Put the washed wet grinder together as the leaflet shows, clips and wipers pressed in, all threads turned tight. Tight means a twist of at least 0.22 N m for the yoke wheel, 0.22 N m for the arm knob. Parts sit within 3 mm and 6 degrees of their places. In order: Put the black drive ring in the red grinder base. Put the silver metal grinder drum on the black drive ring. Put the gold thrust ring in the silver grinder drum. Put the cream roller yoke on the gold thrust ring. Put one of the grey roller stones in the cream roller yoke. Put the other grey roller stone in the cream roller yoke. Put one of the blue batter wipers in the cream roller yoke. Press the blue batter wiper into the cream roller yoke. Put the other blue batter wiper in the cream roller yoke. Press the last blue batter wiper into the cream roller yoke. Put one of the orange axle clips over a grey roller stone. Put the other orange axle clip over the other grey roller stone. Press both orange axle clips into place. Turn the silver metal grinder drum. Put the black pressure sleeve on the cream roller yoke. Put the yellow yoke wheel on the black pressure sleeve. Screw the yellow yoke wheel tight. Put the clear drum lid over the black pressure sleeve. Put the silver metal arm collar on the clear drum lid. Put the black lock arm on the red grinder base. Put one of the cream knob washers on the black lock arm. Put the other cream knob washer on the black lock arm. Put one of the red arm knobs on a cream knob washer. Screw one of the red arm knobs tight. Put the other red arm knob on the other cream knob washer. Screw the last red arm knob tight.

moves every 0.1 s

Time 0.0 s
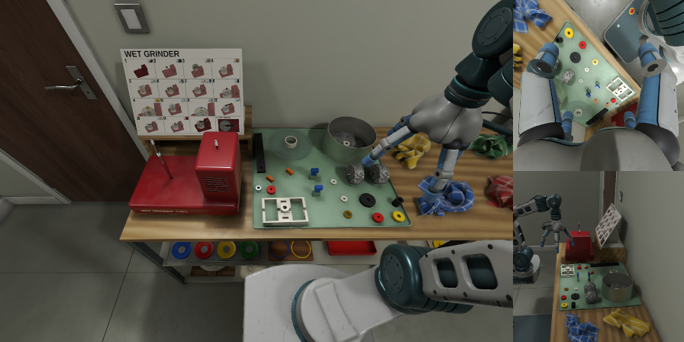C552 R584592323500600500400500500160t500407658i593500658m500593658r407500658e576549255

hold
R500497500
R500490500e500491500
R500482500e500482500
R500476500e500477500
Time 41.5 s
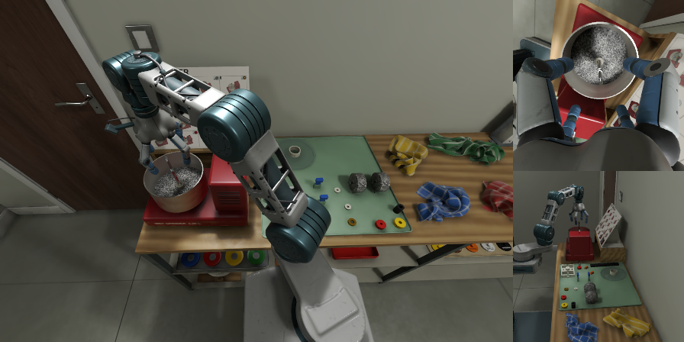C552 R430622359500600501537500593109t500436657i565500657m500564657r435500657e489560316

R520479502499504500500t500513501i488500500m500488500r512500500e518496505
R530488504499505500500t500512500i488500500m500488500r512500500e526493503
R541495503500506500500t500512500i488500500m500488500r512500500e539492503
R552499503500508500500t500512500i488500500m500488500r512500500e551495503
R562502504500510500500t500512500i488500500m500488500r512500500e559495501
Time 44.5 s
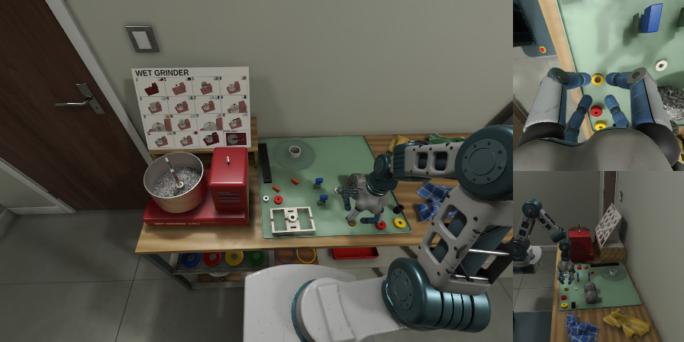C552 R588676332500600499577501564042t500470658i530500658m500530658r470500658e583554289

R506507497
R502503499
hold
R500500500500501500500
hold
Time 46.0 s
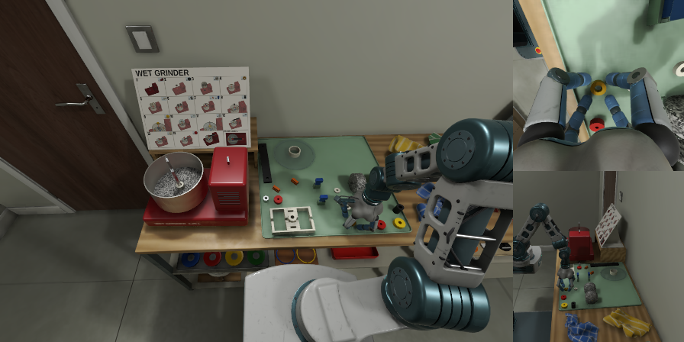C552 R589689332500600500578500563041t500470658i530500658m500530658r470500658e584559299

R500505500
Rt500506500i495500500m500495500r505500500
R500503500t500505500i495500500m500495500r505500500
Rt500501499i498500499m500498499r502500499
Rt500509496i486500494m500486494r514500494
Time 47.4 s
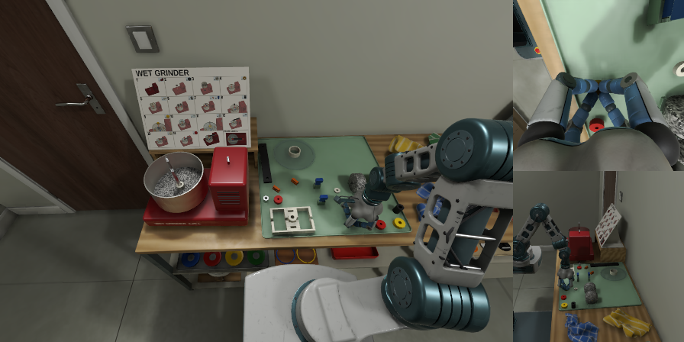C552 R589688333500600500578500563010t500485654i514500653m500514653r485500654e584560299

Rt500512493r521500486
R499500500500499500500m500480488r521500487
R498493500i481500488m500481488r520500487
R495483502500498500500
R491475504500497500500
R483472507500494500500
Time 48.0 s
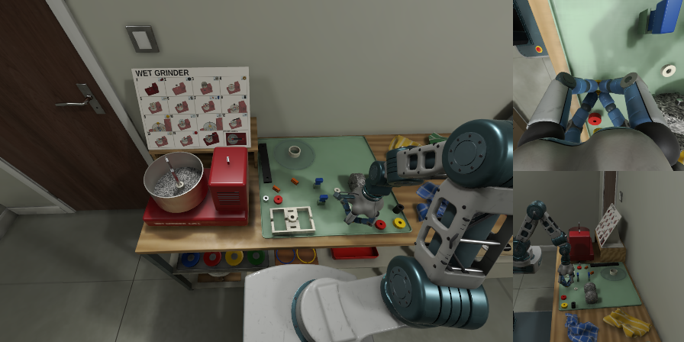C552 R586681334500600500575500566010t500485654i514500654m500514653r485500654e583556295

R474473511500491500500
R464473515499488500500
R456471519499484500500
R450470520500482500500
R448470520500482500500
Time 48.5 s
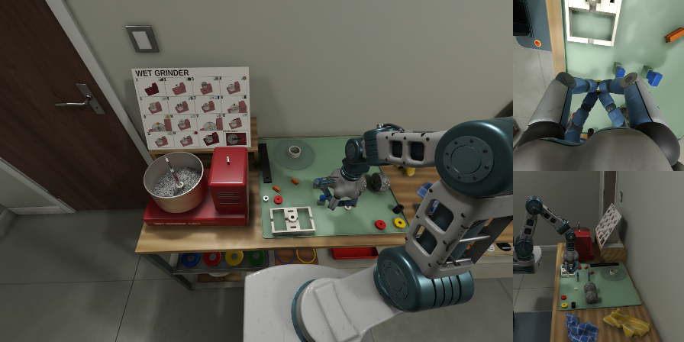C552 R565666342500600500556500583010t500485654i514500654m500514653r485500654e574551290

R448470519500482500500
R448469518499482500500
R447469517499483500500
R446469516500483500500
R446469516500484501500
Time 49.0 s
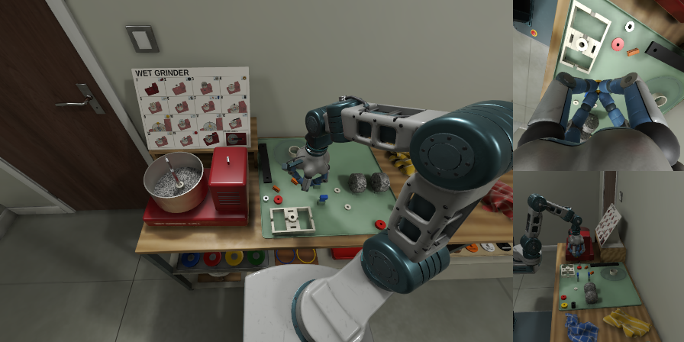C552 R537649352500600500527500596010t500485654i514500654m500514653r485500654e566550294

R446469514500484501500
R447470514500484500500
R446470513500485500500e477506518
R446469512500486500500
R446469510500486500500
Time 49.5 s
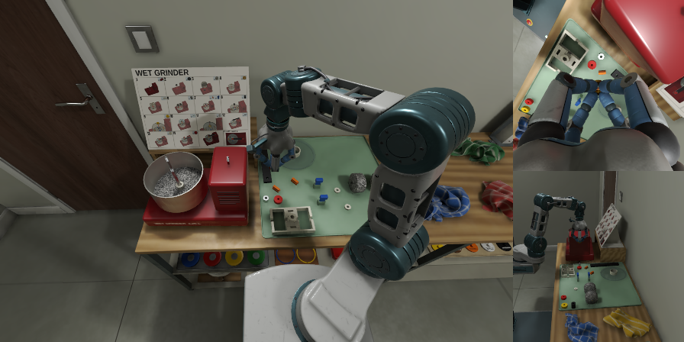C552 R509632358500600500500500600010t500485654i514500654m500514653r485500654e554551302

R445470510500486500500
R445471509500487500500
R446472508500489500500
R447476507500489500500
R445485506500489500500
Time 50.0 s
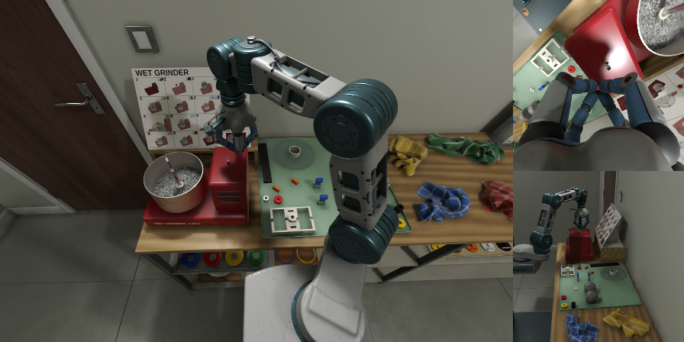C552 R481618362500600500478500598010t500485654i514500654m500514653r485500654e536554313

R443493505500489500500
R440500505500489501500
R437503504500489501500e449523519
R437505502500490500500e446527517
R438505501500491500500e444526513
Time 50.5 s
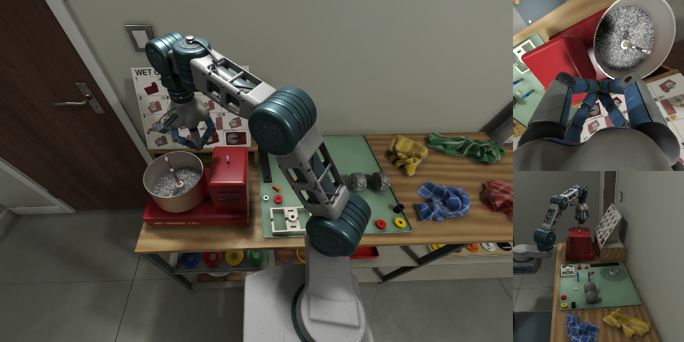C552 R449618364501600499460501591010t500485654i514500654m500514653r485500654e510563322

R444504500501492501500e450522510
R452504500501493501500
R465503500501495501500
R475502500500496501500
R486501500
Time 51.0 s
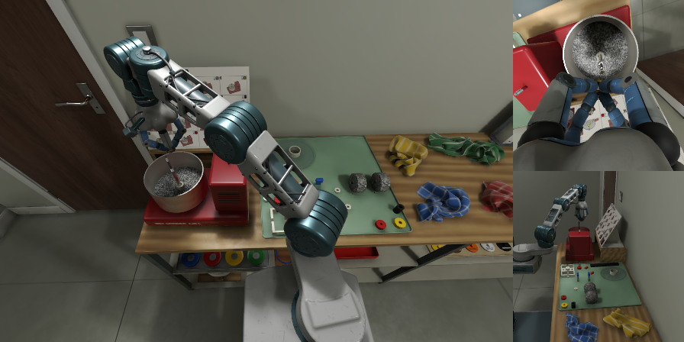C552 R429620364500600499450501587010t500485654i514500654m500514653r485500654e488573326

R494500500
R498500500501500500500
hold
hold
hold
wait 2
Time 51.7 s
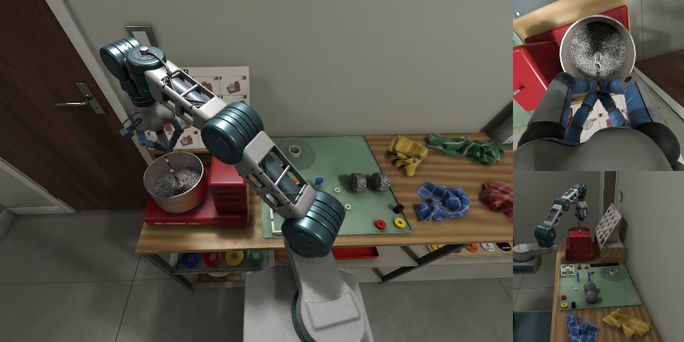C552 R428620364500600500450500587010t500485654i514500654m500514653r485500654e486573326

R499501493
R497503487
R497504486
R498505489
R499508494
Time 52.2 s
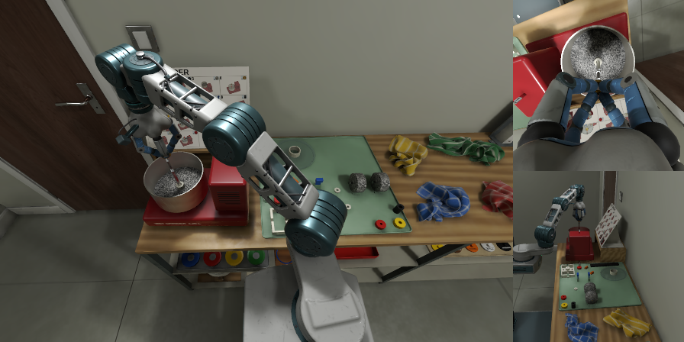C552 R427621359500600500450500587010t500485654i514500654m500514653r485500654e488572323

R500512498
R500519500
R500526500e503497497
R500530500e503495497
R500532499
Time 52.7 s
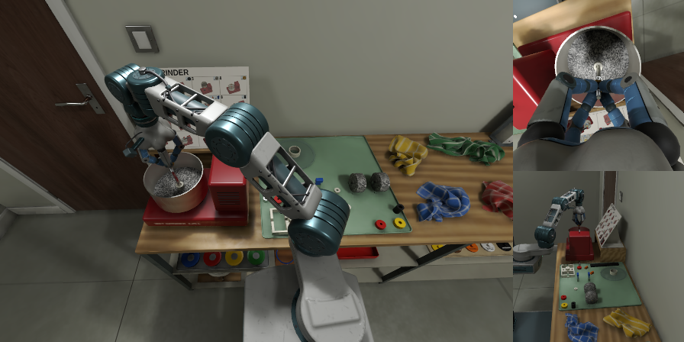C552 R427632359500600500450500587010t500485654i514500654m500514653r485500654e489571323

R500533500
R501533500
R500527500
R501521500
R501514500
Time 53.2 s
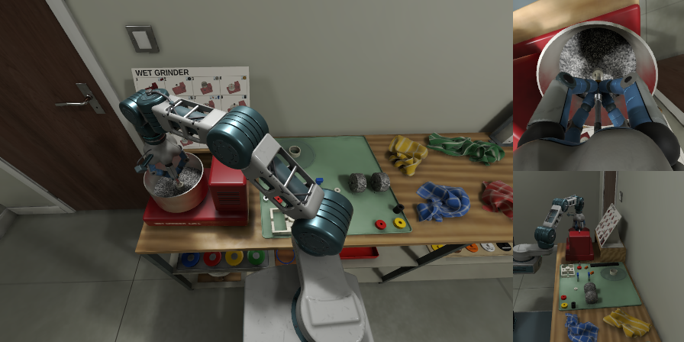C552 R427648359500600500450500587010t500485654i514500654m500514653r485500654e489574323

R501510500
R500506500
R500503500
hold
hold
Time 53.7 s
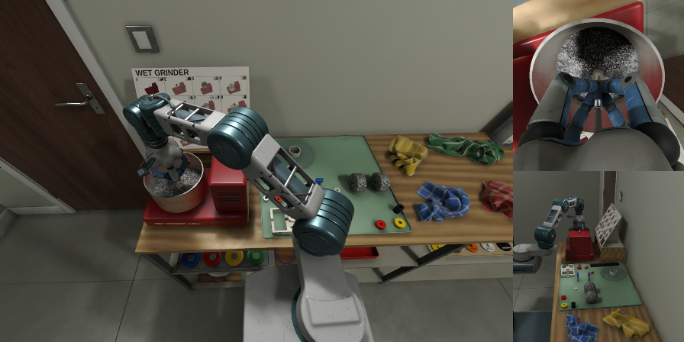C552 R427651359500600500450500587010t500485654i514500654m500514653r485500654e489575324

Rt500511494i482500489m500482489r519500488
Rt500505497i490500494m500490494r511500493
Rt500492501i506500500m500506500r495500500
Rt500484504i517500504m500517504r484500504
Rt500483504i519500504m500520505r481500504
Rm500514503r486500503
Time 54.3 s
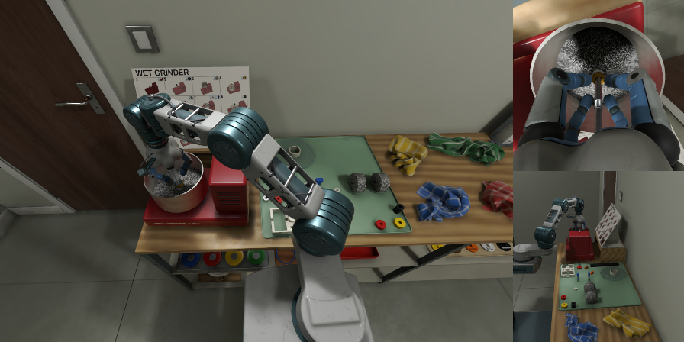C552 R427651359500600500450500587041t500469657i529500657m500529657r471500657e489575324

Ri506500501m500506501r494500501
hold
R500499500
R500492500
R501482500
R502469499
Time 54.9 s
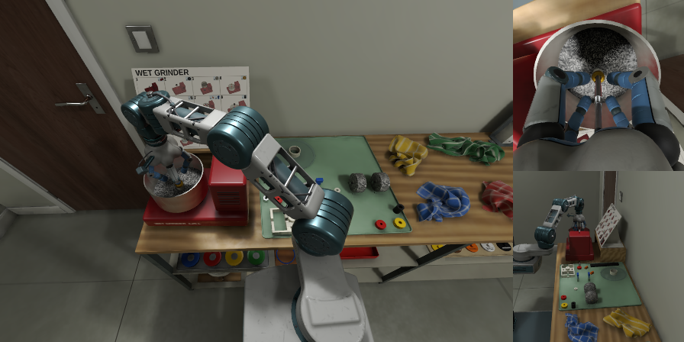C552 R427647359500600500450500587046t500467657i533500657m500533657r468500657e489574323

R503459499
R506452499
R510450497500501500500
R515457496500502500500
R519468496500502499500
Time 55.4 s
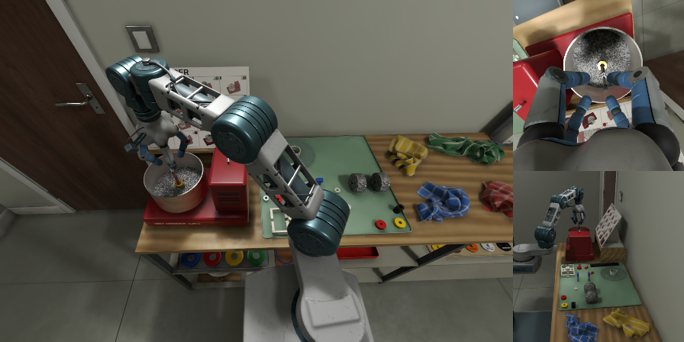C552 R431624357499600501451499587046t500467657i533500657m500533657r468500657e493566321

R526480495499503499500e521482491
R534488493500504499500
R546494489500505500500e545485492
R556497488500507500500e556491492
R562499487499508500500e561492488
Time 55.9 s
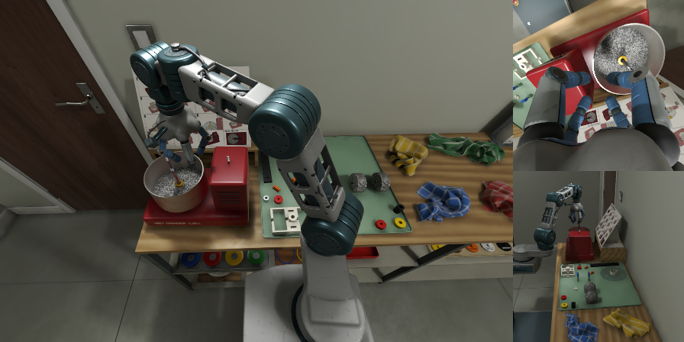C552 R451618353499600501459499591046t500467657i533500657m500533657r468500657e513558315

R563500485499509499500e560489483
R564503484499510499500
R565506485500511500500
R563512485499512500500
R561517486499512499500
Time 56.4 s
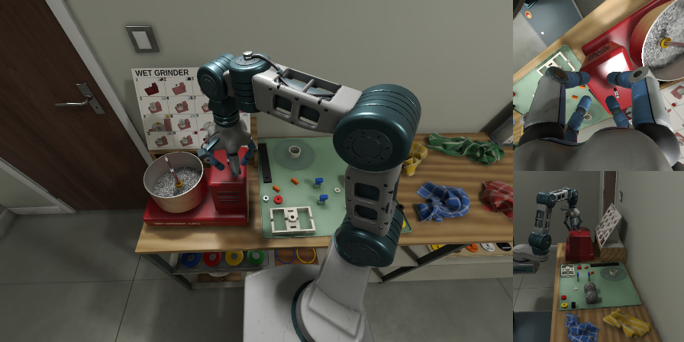C552 R484621345499600501476499597046t500467657i533500657m500533657r468500657e543551303

R556522487499512499500
R550526489499512500500
R543533490499511500500
R539541491500510499500
R536548492500510499500
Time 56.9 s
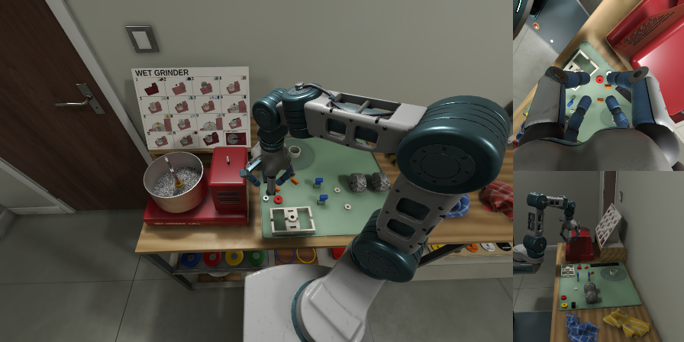C552 R509637339500600500497500600046t500467657i533500657m500533657r468500657e559549292

R535552492500510500500
R534554492500511500500
R532553492500511500500
R528546494500509500500
R524538495500508501500
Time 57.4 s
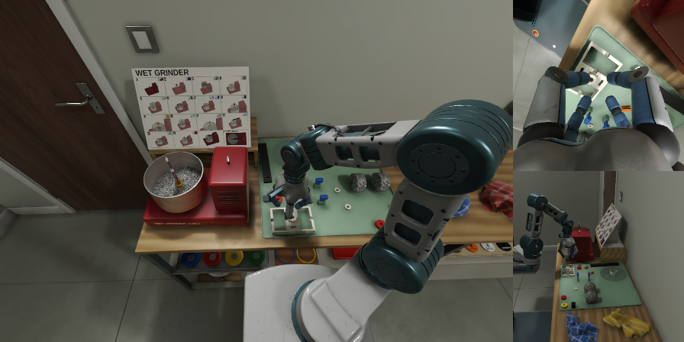C552 R526664335500600500515500599046t500467657i533500657m500533657r468500657e560551294

R517527496500506501500
R511517497500503500500e499506503
R505508499
R502503500501501500500
hold
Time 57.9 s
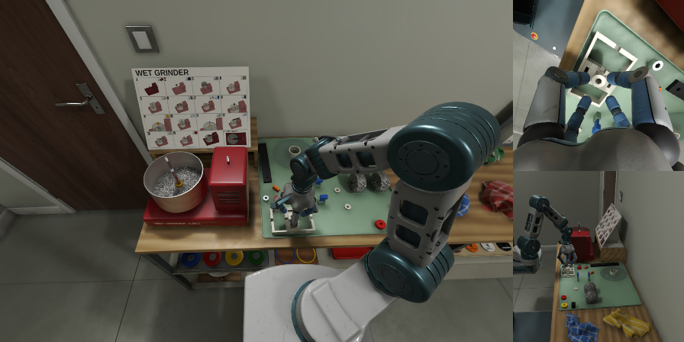C552 R531672334500600500521500598046t500467657i533500657m500533657r468500657e559553296

R500500500
hold
hold
R500500500
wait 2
R500508500
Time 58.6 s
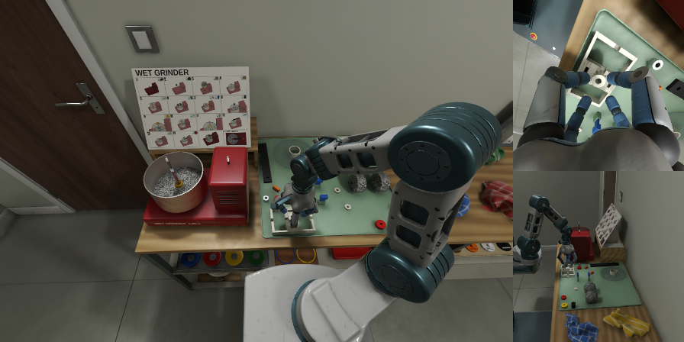C552 R531672334500600500521500598046t500467657i533500657m500533657r468500657e560553296

R500515500
R500518500
R500517500
R500514500
R500511500t500506500i495500500m500495500r506500500
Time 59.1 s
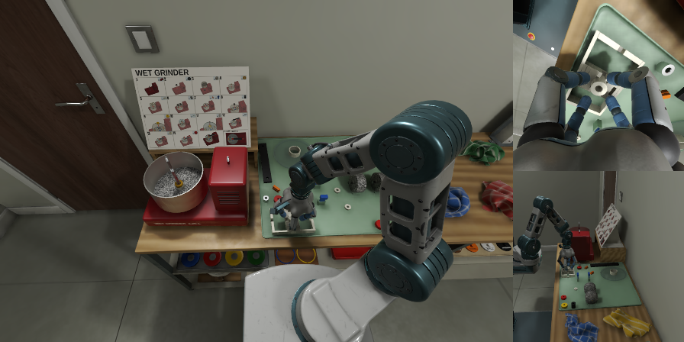C552 R531681334500600500521500598046t500467657i533500657m500533657r468500657e556556301

R500507500t500512500i489500500m500489500r512500500
Rt500512500i489500500m500489500r512500500
Rt500503499i496500499m500496499r504500499
Rt500509495i485500493m500486493r515500493
Rt500517491i475500486m500474486r526500485
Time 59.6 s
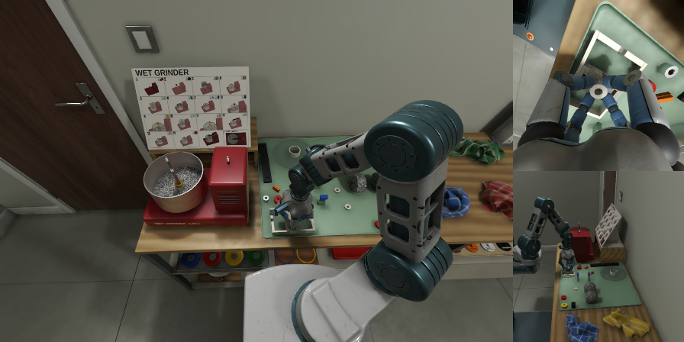C552 R531683334500600500521500598025t500478656i522500656m500523656r478500657e555556303

Rt500521489i470500482m500469482r531500481
Rt500520489i470500481m500470481r531500480
Rt500518490i473500484m500473484r528500483
Rt500513493i480500489m500479489r522500488
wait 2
R499492500500499500500i479500489
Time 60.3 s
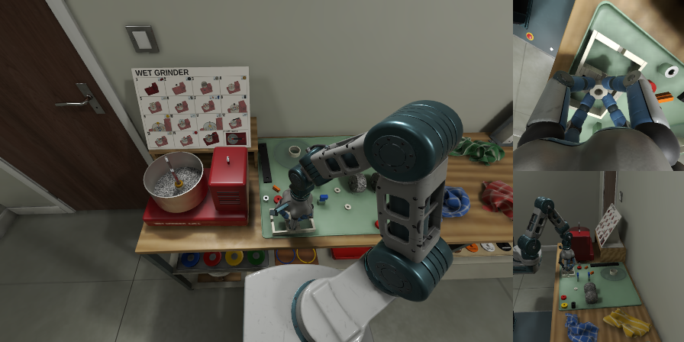C552 R531683334500600500521500598023t500479656i521500656m500521656r479500656e555556303

R497483500500498500500
R494471501500495500500
R491461502500491500500t500514493i478500487m500477487r524500486
R488450503500487500500t500516492i474500485m500474485r527500484
R486443503500484500500t500519490i471500482m500471482r530500481
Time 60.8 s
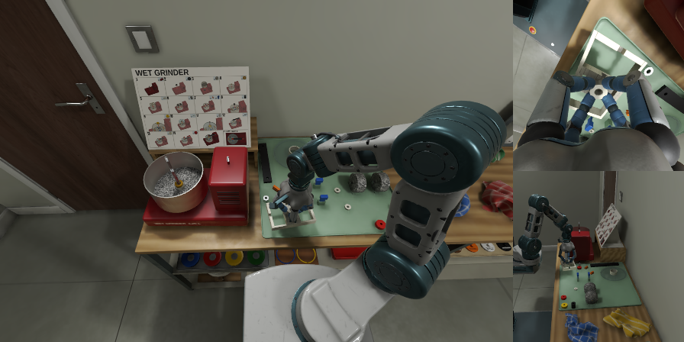C552 R528666334500600501509499600023t500480656i521500656m500521656r479500656e561551293

R485439504499482500500t500520489i470500481m500470481r531500480
R485438504499481499500
R485439504499482499500
R485441504500483500500
R484447504500487500500
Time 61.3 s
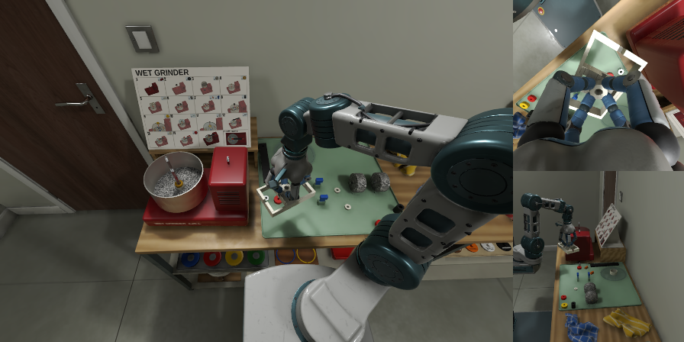C552 R520635336499600500477499597022t500480656i521500656m500521656r479500656e567548285

R484454504500491499500
R481463504499493499500
R477472505499492500500
R469480507500491500500
R460485510500489500500
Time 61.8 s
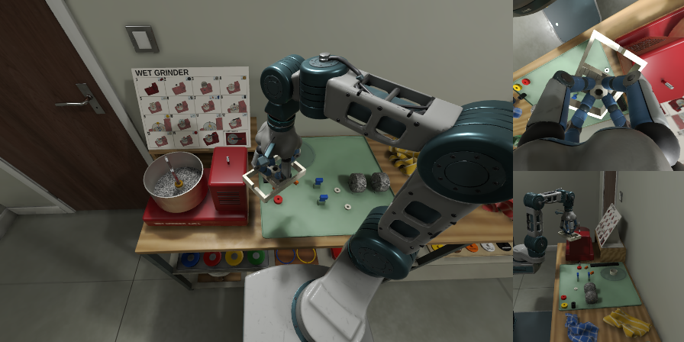C552 R509617339500600500462500593022t500480656i521500656m500521656r479500656e562548290

R449488512500487500500
R442491513500486500500
R439493514500487500500
R438494514501487500500
R437497514501488500500e446515527
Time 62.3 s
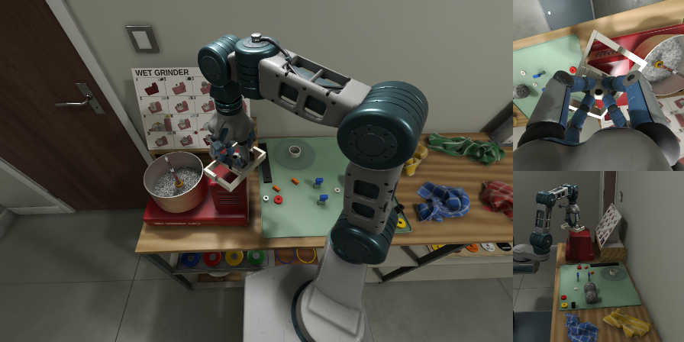C552 R480612346501600499442501581022t500480656i521500656m500521656r479500656e539551305

R437500513501489501500e445519527
R438502514501491501500e444517522
R438502515500492501500e441515518
R438503514500492501500e439516515
R440505513501492501500e441515513
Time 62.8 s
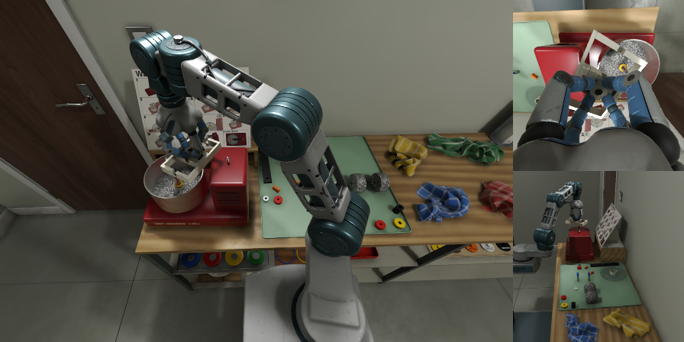C552 R447613354500600499428501570022t500480656i521500656m500521656r479500656e508561317

R449504512501494500500e448514510
R459502510501496500500
R471502507501497501500t500519490i470499482m499470481r531499480
R482501505
R491499503i470499481m499470481r531499479
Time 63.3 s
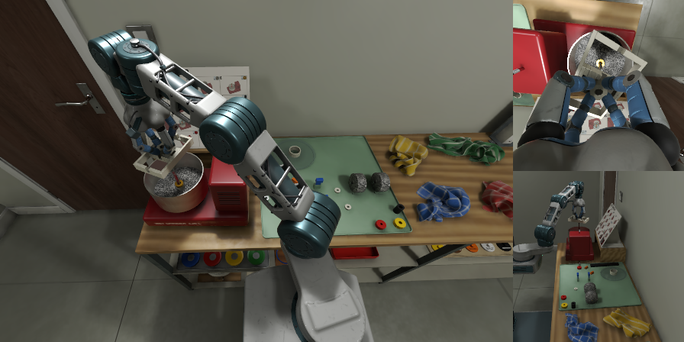C552 R428614358500600499423501564022t500480656i521500656m500521656r479500656e487568321

R496499502
hold
Ri470499481m499470481r531499480
hold
hold
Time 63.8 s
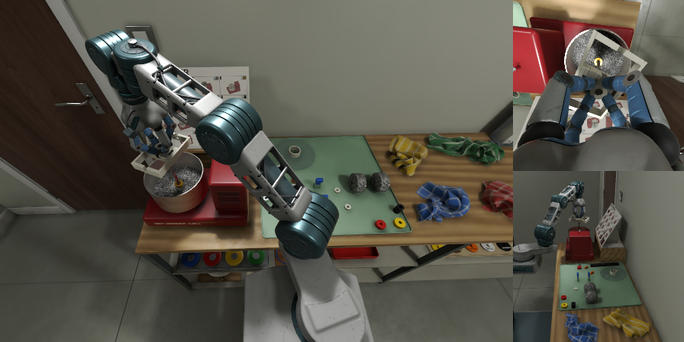C552 R427614359500600500423500564022t500480656i521500656m500521656r480500656e486568321

Ri470499481m499470481r531499480
Ri470499481m499470481r531499480
Ri470499481m499470481r531499480
Ri470499481m499470481r531499480
Ri470499481m499470481r531499480
R500501500i470499481m499470480r531499479
R501505500500502500500i470499481m499470480r531499479
R501509500500503500500i470499481m499470481r531499480
R501511499i470498481m499470481r531498480
R500515499i470498481m499470481r531498480
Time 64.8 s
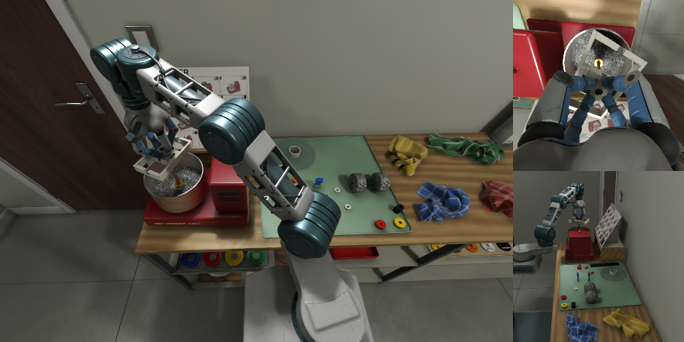C552 R427619359500600500425500566022t500480656i521500656m500521656r480500656e487568321

R500521500i470498481m499470481r531498480
R500527500i470498481m499470481r531498479
R500530500i470498481m499470481r531498479e504500500
R500531500i470498481m499470481r531498479e503500501
R501531500i470498481m499470481r531498479
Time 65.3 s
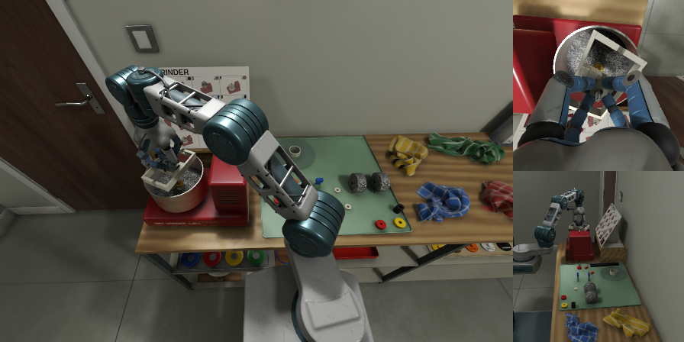C552 R427634359500600500425500566022t500480656i521500656m500521656r480500656e489569322

R501532500i470498481m499470481r531498479
R501531500i470498481m499470481r531498479
R500528500t500518490i470498481m499470481r531498479
R500521500i470498481m499470481r531498479
R500515500i470498481m499470481r531498479
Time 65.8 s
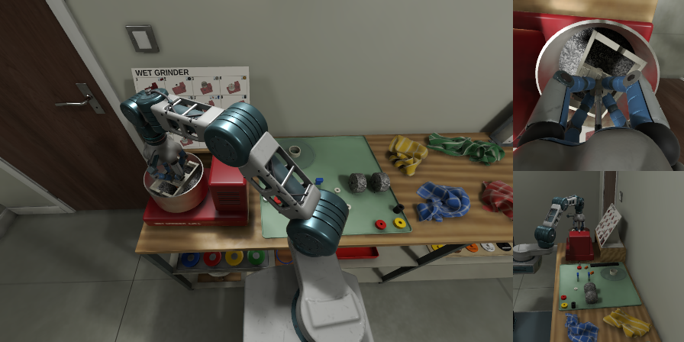C552 R427648359500600500425500566022t500480656i521500656m500521656r480500656e489572323

R500511500i470498481m499470481r531498480
R500507500i470498481m499470481r531498480
Ri470498481m499470481r531498480
Ri470498481m499470481r531498479
Ri470498481m499470481r531498480
Ri470498481m499470481r531498480
R501501500t500514494i477498487m499477487r524498486
Rt500505498i492499496m500492496r509499496
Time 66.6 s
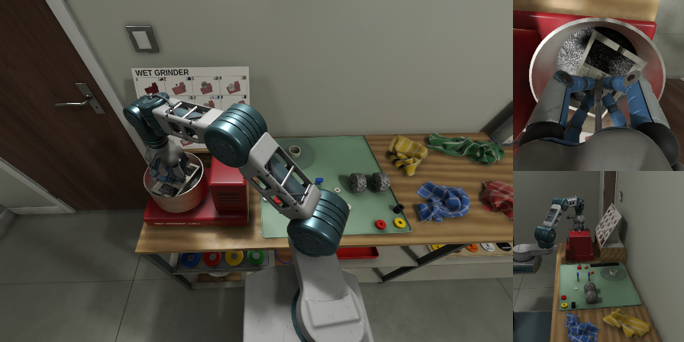C552 R427651359500600500425500566022t500479656i521500656m500521656r480500656e488572323

Rt500499500i501500500m500501500r499500500
Rt500497500i503500500m500503500r497500500
R500500500t500495500i505500500m500504500r496500500
Rt500490500i510500500m500510500r490500500
Rt500491501i509500501m500509501
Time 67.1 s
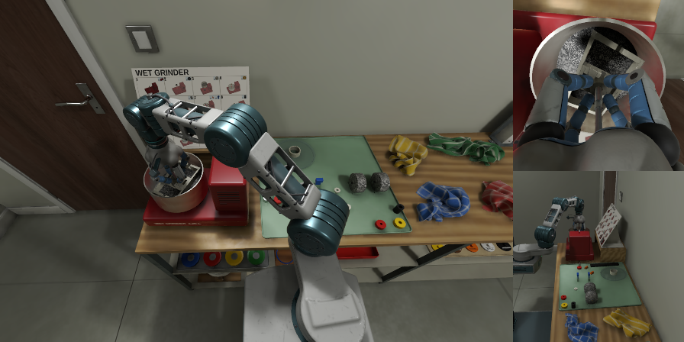C552 R427651359500600500425500566035t500473656i527500656m500527656r474500657e488572323

Rr493500501
R500499500
R500493500
R500483500t500493500i507500500m500507500r493500500
R501469500t500484500i516500500m500517500r484500500
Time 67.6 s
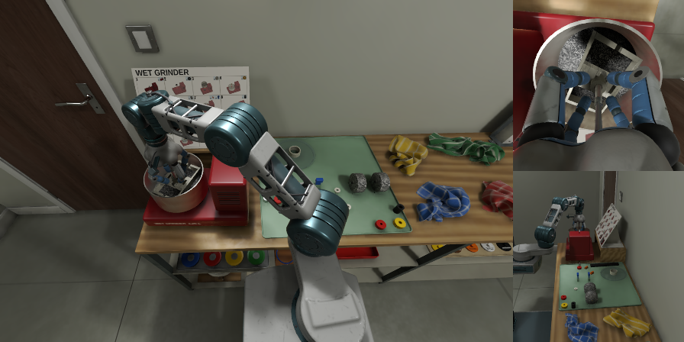C552 R427648359500600500425500566050t500465657i534500657m500534657r466500658e489571323

R503458500t500485500i515500500r485500500
R507451500500501500500m500510500
R511450501500502500500
R516457501500503499500
R521468501500503499500
